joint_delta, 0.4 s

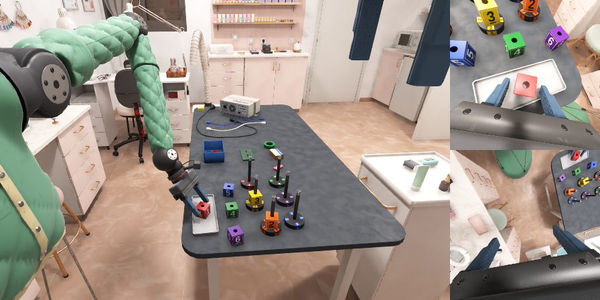R joints 115 28 -86 106 -65 98 -100, 642 19 607, 0 0 -100, 0 100 0, 110. L joints 0 101 -63 138 -22 -29 -83, 375 465 42, 57 -20 -80, -33 -94 0, 62. Torso joints 753. Camera 509 -239 642, -6 88 -47, 100 6 -1

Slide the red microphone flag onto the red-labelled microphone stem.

R500501500501500500500500 L490479519487527497471490
